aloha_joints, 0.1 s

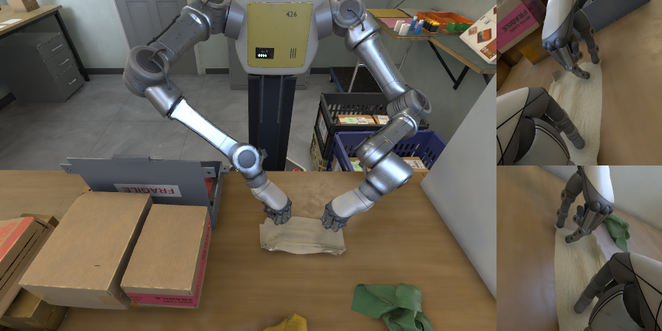R joints 77 38 -109 97 35 -22 61, 634 -6 15, 0 0 -100, 59 81 1, 15, tips 15 29 133, 17 72 134, 7 47 78, -11 43 70. L joints 38 40 -41 93 72 -63 -29, 653 168 15, 0 -1 -100, -36 93 -1, 13, tips 15 -29 133, 17 -70 134, 7 -47 77, -11 -43 69. Torso joints 698. Base. Camera 1099 -71 682, -72 -3 -69, -3 100 -1
[0.666, 0.699, -0.713, 1.626, 1.255, -1.095, -0.501, 0.13, 0.015, -0.029, 0.133, 0.017, -0.070, 0.134, 0.007, -0.047, 0.077, -0.011, -0.043, 0.069, 1.351, 0.666, -1.911, 1.686, 0.605, -0.385, 1.067, 0.14, 0.015, 0.029, 0.133, 0.017, 0.072, 0.134, 0.007, 0.047, 0.078, -0.011, 0.043, 0.070, 0.698, 0.000, 0.000, 0.000]

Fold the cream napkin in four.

[0.668, 0.691, -0.716, 1.618, 1.251, -1.091, -0.501, 0.01, 0.015, -0.037, 0.132, 0.018, -0.063, 0.132, 0.007, -0.047, 0.074, -0.011, -0.043, 0.066, 1.348, 0.657, -1.910, 1.673, 0.608, -0.382, 1.065, 0.03, 0.015, 0.037, 0.132, 0.017, 0.064, 0.132, 0.007, 0.047, 0.075, -0.011, 0.043, 0.067, 0.698, 0.000, 0.000, 0.000]
